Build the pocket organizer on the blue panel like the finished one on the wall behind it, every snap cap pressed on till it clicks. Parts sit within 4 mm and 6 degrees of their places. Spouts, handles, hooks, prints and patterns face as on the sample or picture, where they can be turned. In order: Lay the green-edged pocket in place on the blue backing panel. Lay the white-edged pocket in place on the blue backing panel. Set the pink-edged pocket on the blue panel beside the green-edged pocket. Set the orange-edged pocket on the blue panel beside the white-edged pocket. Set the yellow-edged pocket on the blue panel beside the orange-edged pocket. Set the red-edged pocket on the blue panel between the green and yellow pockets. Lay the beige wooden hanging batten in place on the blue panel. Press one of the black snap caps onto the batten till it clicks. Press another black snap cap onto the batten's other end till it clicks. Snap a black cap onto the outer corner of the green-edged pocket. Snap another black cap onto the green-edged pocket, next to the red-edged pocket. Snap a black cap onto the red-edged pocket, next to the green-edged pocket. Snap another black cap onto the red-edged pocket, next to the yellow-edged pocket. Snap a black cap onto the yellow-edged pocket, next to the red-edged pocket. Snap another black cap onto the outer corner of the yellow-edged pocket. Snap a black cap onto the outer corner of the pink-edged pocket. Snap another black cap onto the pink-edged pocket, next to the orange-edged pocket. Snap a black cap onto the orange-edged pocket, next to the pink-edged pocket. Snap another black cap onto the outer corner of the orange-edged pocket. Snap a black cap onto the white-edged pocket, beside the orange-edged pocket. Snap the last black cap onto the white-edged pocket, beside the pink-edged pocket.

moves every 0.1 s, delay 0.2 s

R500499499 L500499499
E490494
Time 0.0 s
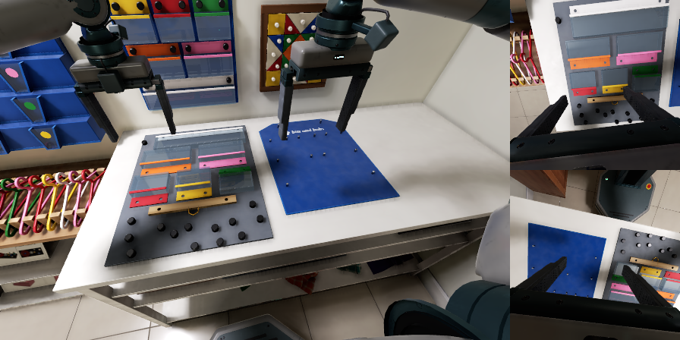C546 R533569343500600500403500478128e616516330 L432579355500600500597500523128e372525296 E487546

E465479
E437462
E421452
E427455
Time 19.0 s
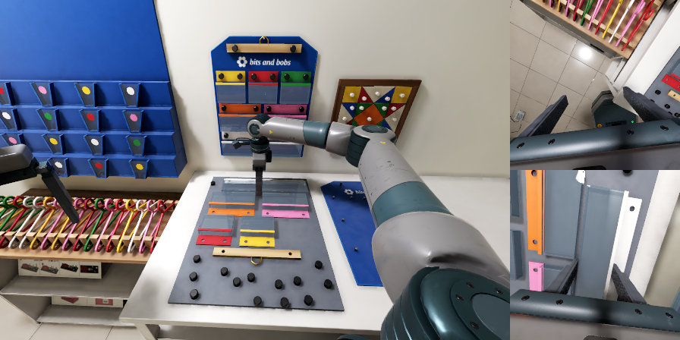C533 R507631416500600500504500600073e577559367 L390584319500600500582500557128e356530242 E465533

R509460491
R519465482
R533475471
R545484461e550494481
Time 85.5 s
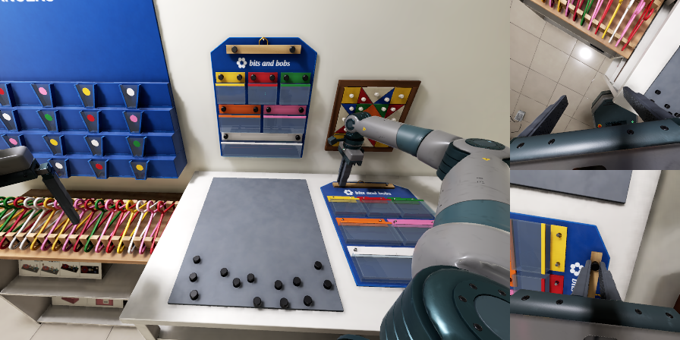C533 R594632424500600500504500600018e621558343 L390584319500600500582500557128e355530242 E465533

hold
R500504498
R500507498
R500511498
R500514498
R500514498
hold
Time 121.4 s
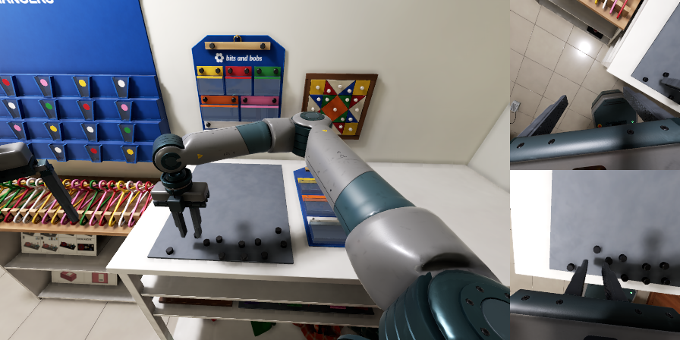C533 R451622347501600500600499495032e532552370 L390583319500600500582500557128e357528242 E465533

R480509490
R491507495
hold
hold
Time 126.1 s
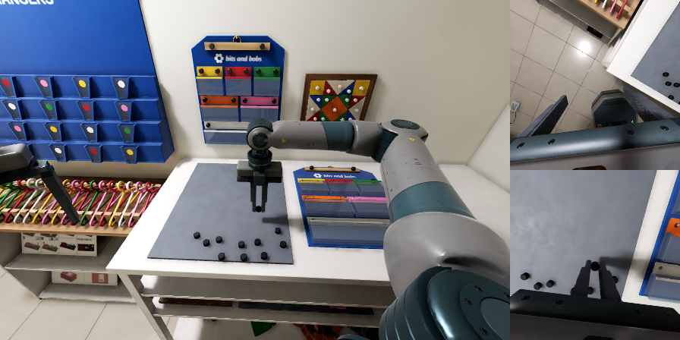C533 R512621378499600500600501496018e595554360 L390583319500600500582500557128e356528241 E465533

R582499539
R582499539
R582499538
R582499538
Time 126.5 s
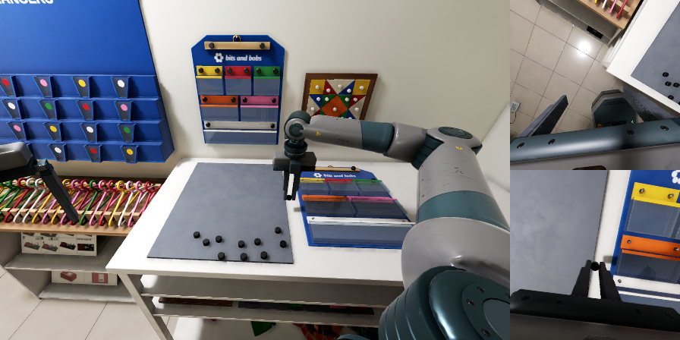C533 R539620391499600500600501496018e613555349 L390582319500600500582500557128e356528242 E465533

R582499538
R582498539
R582498539
R582498539
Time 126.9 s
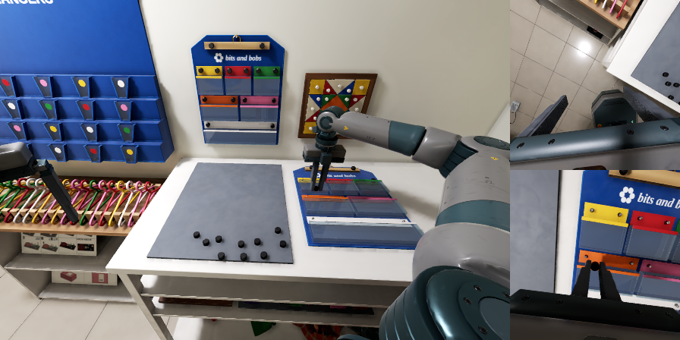C533 R567620404499600499600501496018e623557340 L390583319500600500582500557128e356528242 E465533

R581499539
R577499537
R571500534e492498508
R560501529e489496511 Le501499502
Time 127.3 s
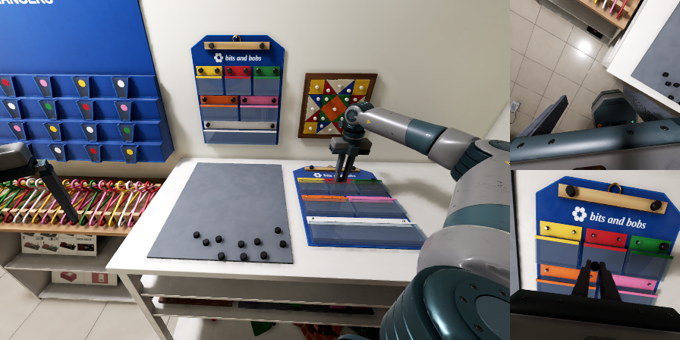C533 R594620417499600499600501495018e625557338 L390583319500600500582500557128e356528241 E465533

R548501524
R532503518
R519503512
R508503506
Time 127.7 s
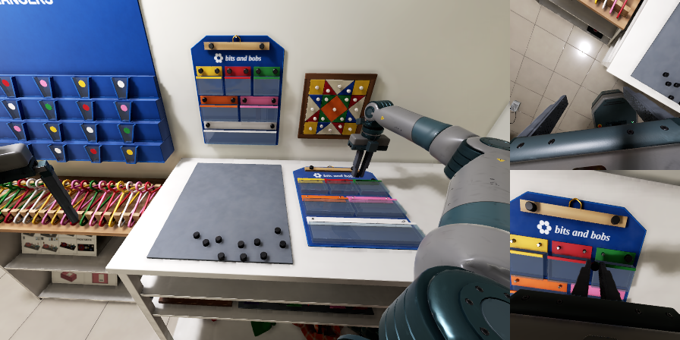C533 R612622426499600499600501495018e622556341 L390583319500600500582500557128e356528241 E465533

hold
hold
hold
hold
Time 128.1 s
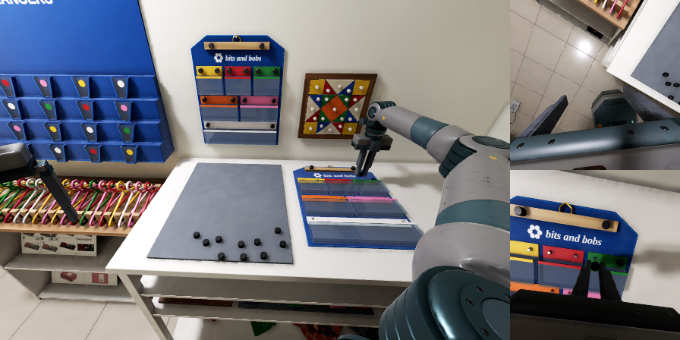C533 R614623427500600500600500496018e621556342 L390583319500600500582500557128e356528241 E465533

hold
R498498499
hold
hold
R499498498
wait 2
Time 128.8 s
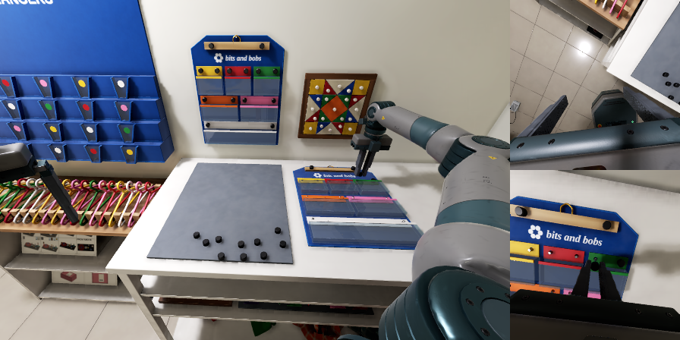C533 R613623427500600500600500496018e621556342 L390583319500600500582500557128e356528241 E465533

hold
R500502500
R501507501
R501512503
R501514503
R501513502
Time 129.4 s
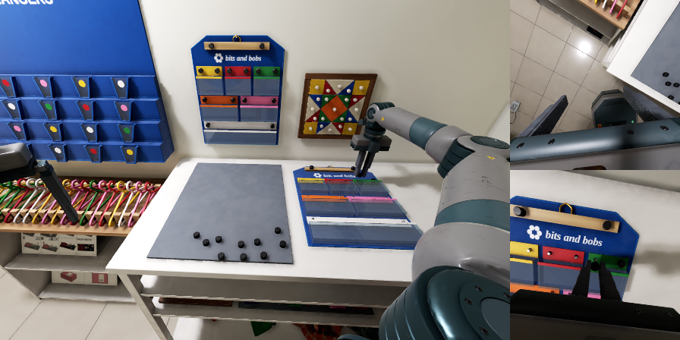C533 R614625428500600500600500495018e620557343 L390583319500600500582500557128e356528241 E465533

R501512500
R500510499
R499509498
R499506499
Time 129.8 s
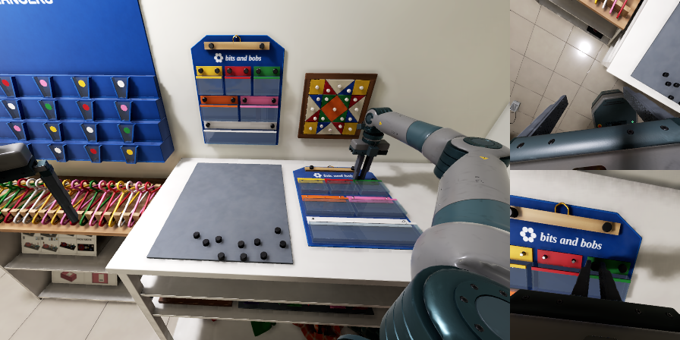C533 R614630429500600500600500495018e620558343 L390583319500600500582500557128e356528241 E465533

hold
hold
hold
R500504499
R500507499
